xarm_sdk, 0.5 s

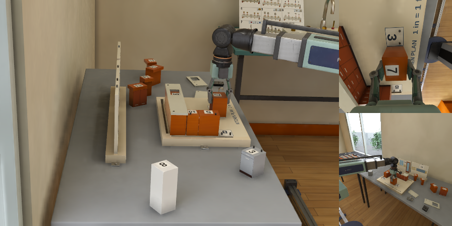R 573 -256 58, 0 -1 -100, -100 -1 0, 49. Camera 896 1551 717, -8 -93 -37, -100 6 5
arm.set_servo_cartesian([572.5, -256.2, 57.9, 180.0, -0.4, -89.6])
arm.set_gripper_position(436)

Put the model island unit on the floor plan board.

arm.set_servo_cartesian([572.5, -256.3, 54.2, 180.0, -0.4, -89.6])
arm.set_gripper_position(526)
